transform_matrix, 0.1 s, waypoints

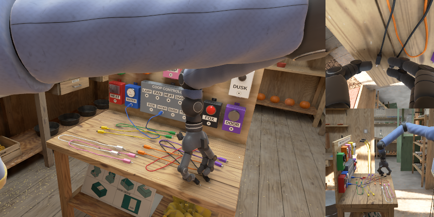R 628 -477 26, -9 -26 -96, 95 -33 0, 35, tips 0 -29 159, 15 28 160, -15 28 160. Base. Camera -7 -684 542, 80 48 -37, 54 -84 8
matrix: 0.315 0.945 -0.088 0.628 0.910 -0.327 -0.256 -0.477 -0.271 0.001 -0.963 0.026; gripper: 0.035; thumb: 0.000 -0.029 0.159; index: 0.015 0.028 0.160; middle: -0.015 0.028 0.160
base: 0.000 0.000 0.000

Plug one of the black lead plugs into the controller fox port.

matrix: 0.304 0.949 -0.085 0.627 0.913 -0.316 -0.258 -0.467 -0.271 0.001 -0.962 0.021; thumb: 0.000 -0.030 0.159; middle: -0.015 0.029 0.160
